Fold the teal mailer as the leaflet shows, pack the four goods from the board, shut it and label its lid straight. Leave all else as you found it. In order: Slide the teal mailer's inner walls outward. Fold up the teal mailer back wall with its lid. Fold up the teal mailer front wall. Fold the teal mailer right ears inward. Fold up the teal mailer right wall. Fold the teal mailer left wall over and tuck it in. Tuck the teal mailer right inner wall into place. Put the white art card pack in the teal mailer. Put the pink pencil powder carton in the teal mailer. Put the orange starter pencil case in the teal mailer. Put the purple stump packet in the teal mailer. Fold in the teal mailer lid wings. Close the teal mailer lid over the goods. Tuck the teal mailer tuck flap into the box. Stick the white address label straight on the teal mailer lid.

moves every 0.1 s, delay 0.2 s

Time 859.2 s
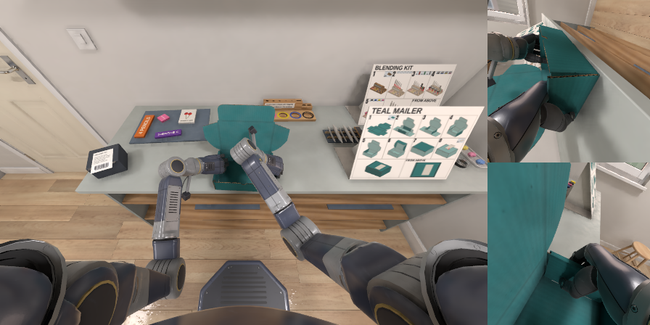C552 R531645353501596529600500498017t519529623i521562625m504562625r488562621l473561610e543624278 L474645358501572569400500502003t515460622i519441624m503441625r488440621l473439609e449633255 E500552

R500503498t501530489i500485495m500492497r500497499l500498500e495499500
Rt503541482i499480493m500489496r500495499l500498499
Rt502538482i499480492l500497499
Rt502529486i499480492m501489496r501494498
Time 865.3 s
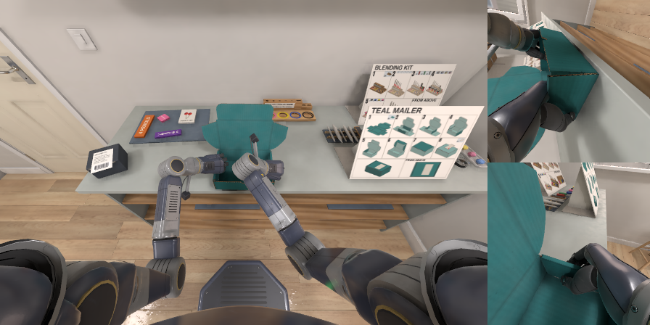C552 R531644355499586552600501499005t517536624i521556625m504557626r487557622l472558609e545628269 L473645358501572569400499501003t515460623i519442624m504441624r487441621l472441609e449633256 E500552

R500496510500501500500
R500497512
R500498512501500500500
R499501507502500499500
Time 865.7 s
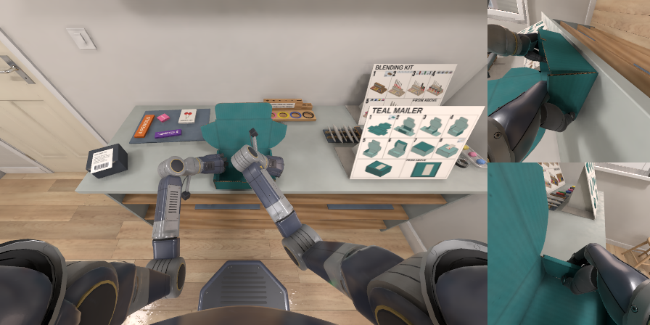C552 R532643358501589546600500498005t516536624i521556625m503557626r487558622l472559609e543626274 L473645358500572569400500501003t515460623i519442624m504442624r487442621l473442609e449633255 E500552

R499504502505500499500
R499506500507500499500t503511497i500496499r501497499
R499506500508500498500
R499506500508501498500
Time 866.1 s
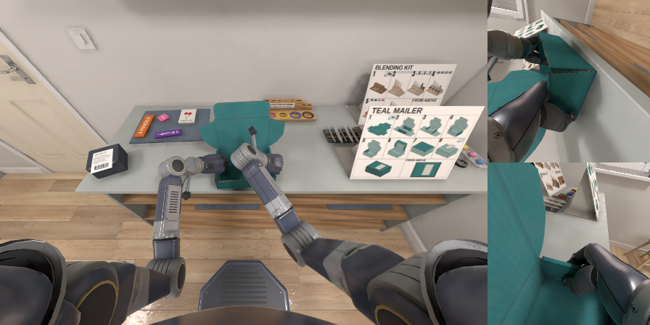C552 R531644360502587549600499498006t514536624i521556625m503557626r487558622l472559609e543626273 L473645358499573569400499500003t516460623i519442624m504442624r487442621l473442609e449633255 E500552

R499509500508501499500
R498510500t503511496i499496498
Lt504468483m500507497r500503499l500501500
hold
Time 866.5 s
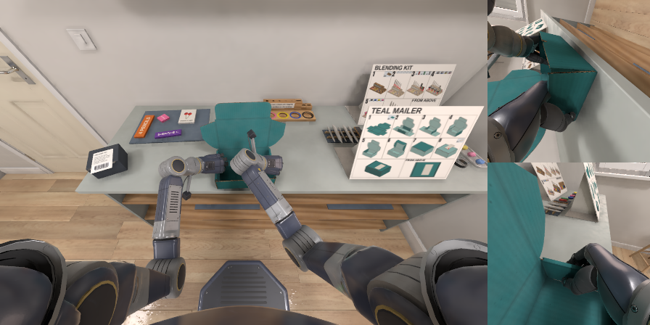C552 R532643361503584554600497500006t513535624i521555625m504556626r488557621l472558609e544627272 L473645359499573569400499500003t515460623i519442624m504442624r487442621l473442609e449633256 E500552

hold
R499507500504500500500t502508498i500497499m501498499r500499500
R499504500500498501500t501503500i500499500m500499500r500499500
R499500500498497502500t500499500i500501500m500501500r500501500l500501500
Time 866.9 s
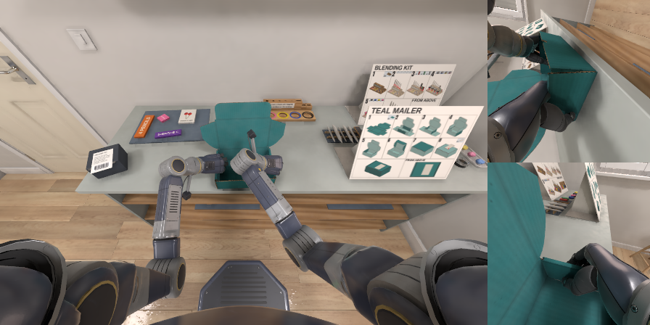C552 R531644361502585553600497500006t513535624i520555624m504556626r488557621l472558609e544627273 L473645359499573569400499500003t515460623i519442624m503442624r487442621l472442609e449633256 E500552

R499497501497497502500t499497500i500502500m499502500r500502500l500503500
R499496505498498501500t499496500i500503500m500503500r500504500l500504500
R499497510499499501500
R500499512498500500500t500499500l500502500
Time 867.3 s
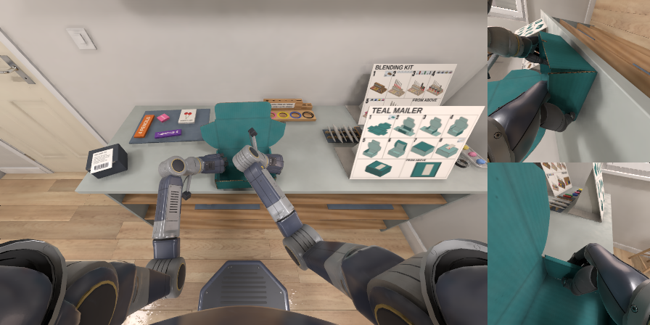C552 R531643360498588547600500505009t513534624i521558625m503558626r488558622l472559609e544626273 L473645358499573569400499500003t515460623i519442624m503442624r487442621l473442609e449633255 E500552

R500500511t502505500i500497500m500494499r500495500l500495500
R500501506i500496500m500493499
R500503501500500500500t502505500i500496500m500498499r500494500l501494500
Rt501501500i501500500m501498499r500499499l501495500
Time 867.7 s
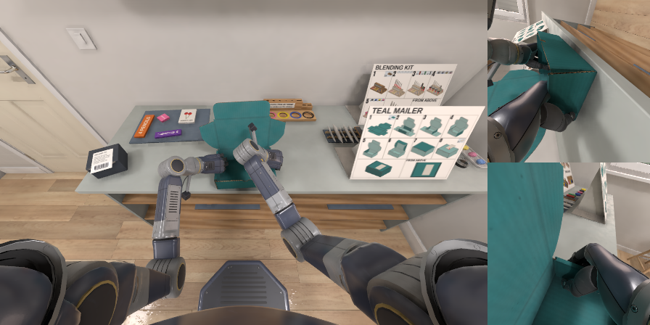C552 R531643365498590545600500505012t513533624i521560625m504559626r488560622l472561609e543624277 L473645358500573569400500501003t515460623i519442624m503442624r487442621l473443609e449633255 E500552

Rt502515494i500493497m501494497r500497499
Rt504529487i499486494m501490496r500495498l500498499
Rt505537480i499481491m501488494r500494498l501497499
hold
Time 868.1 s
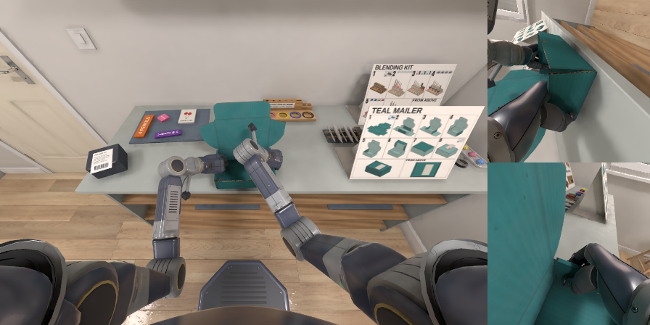C552 R531644366498590544600500505006t515536624i521557625m504557626r488557622l472555610e542624278 L473645358500573569400500501003t515460623i519442624m503442624r487442621l473443609e449633255 E500552

Rm500488494r501494498
R499500500501500501500t503534482i492484492m500489495
R498502499505500501500t501527488i491488495m500492497r501496498
R498504498509500501500t501523490i494489495m500493497
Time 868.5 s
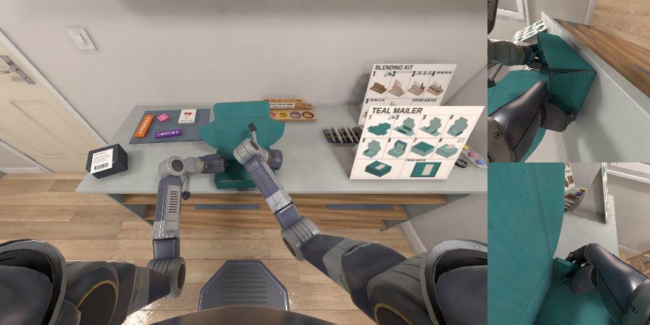C552 R531644366498590544600500505003t516537624i528554624m504555625r487555622l474555609e543624278 L473645358500573569400500501003t515460623i519442624m503442624r487442621l473443609e449633255 E500552

R498505498511500501500t502519493i499491497m500493497r501496498
R497505499511501501500t503516494i500492497m501494497r500497499
R497505499508501501500t503515495i500493498m501495498r500498499
Rt503514495i500494498l501499500
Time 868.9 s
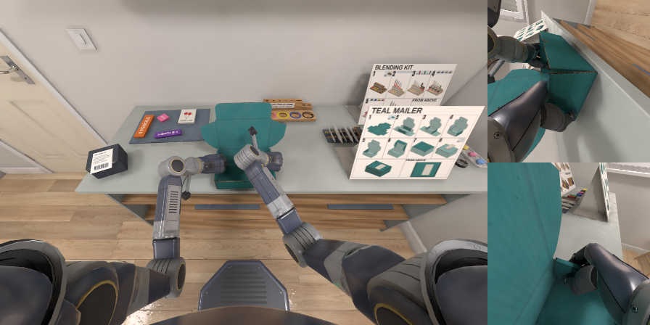C552 R531645366497585552600500506004t513537624i520556625m503556626r488556621l472555609e544626274 L473645358500573569400499500003t515460623i519442624m503442624r487442621l473442609e449633255 E500552

Rt503513496i500494498
R497506499507502500500t503512496r500498499
Ri500494498
Rt503512496i500495498
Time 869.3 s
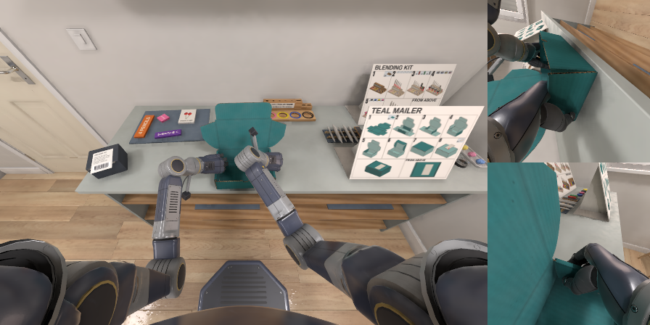C552 R531644366496585553600500507005t513536624i521556625m504556626r487556621l472555610e544626273 L473645358500573569400499500003t515460623i519442624m503442624r487442621l473442609e449633256 E500552

Rt503511496m500495498r501499500 Lt504468483l499501500
R497508498509502500500
R497510498511502500500
Rt503511497r500498499
Rl501498499
hold
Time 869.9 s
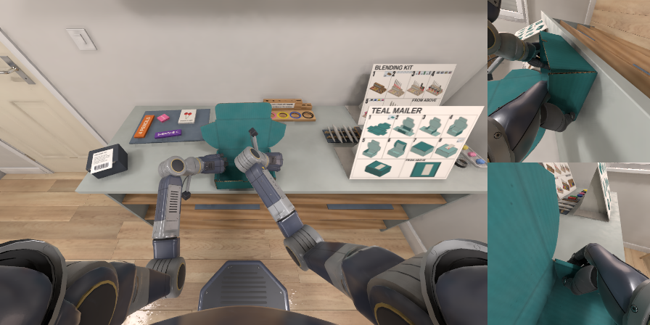C552 R531644366496583555600500507005t513536624i521557625m503556626r488556622l472555610e544627273 L473645358500573569400499500003t515460623i519442624m503442624r487442621l472443609e449633256 E500552

hold
R497508499505503498500
R497505499501504495500
R497501499499504493500
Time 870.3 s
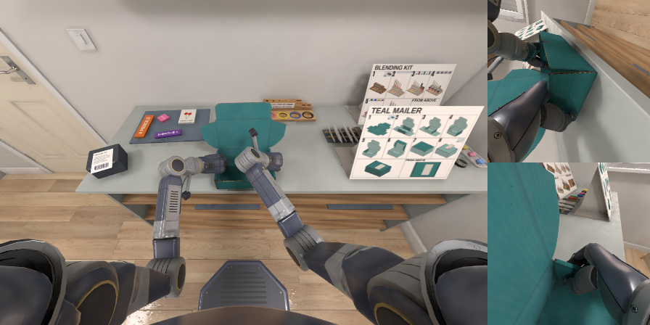C552 R531644366496584554600500507005t514536624i521556625m503556626r487556622l472554609e544626274 L473645358500573569400499500003t515460623i519442624m503442624r487442621l472443609e449633256 E500552

R497498500497503492500
R496498500499503489500
R496498500502502485500
R496499499502501483500
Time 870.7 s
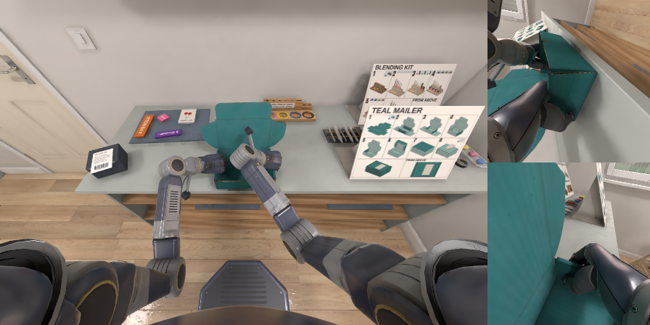C552 R531644366508587548599488505005t514536624i521557625m504556626r487556621l472555609e542624277 L473645358500573569400499501003t515460623i519442624m503442624r487442621l472443609e449633256 E500552

R496499499503501484500
R497502499505501490500
R497505499507500496500t501511496m501498499l501500500
R498505499509500499500
